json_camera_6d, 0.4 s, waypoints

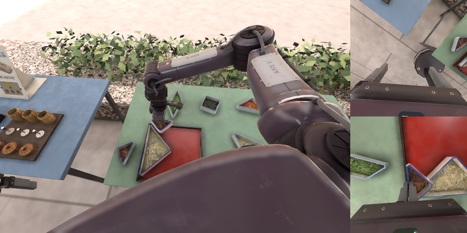R -67 19 688, 0 53 85, -9 84 -53, 3. L -472 223 384, 0 53 85, 91 -36 22, 110. Base. Head -25 58. Camera 678, 0 -53 -85
{"right": {"position": [-0.067, 0.019, 0.688], "rotation": [0.996, 0.074, -0.050, -0.089, 0.843, -0.531], "gripper": 0.003}, "left": {"position": [-0.472, 0.223, 0.384], "rotation": [-0.422, -0.768, 0.482, 0.907, -0.358, 0.223], "gripper": 0.110}, "base": [0.000, 0.000, 0.000], "head": [-0.436, 1.011]}

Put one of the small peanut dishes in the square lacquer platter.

{"right": {"position": [-0.066, 0.037, 0.716], "rotation": [0.997, 0.070, -0.046, -0.083, 0.841, -0.534], "gripper": 0.000}, "left": {"position": [-0.472, 0.223, 0.383], "rotation": [-0.422, -0.768, 0.481, 0.907, -0.358, 0.224], "gripper": 0.110}, "base": [0.000, 0.000, 0.000], "head": [-0.434, 1.011]}
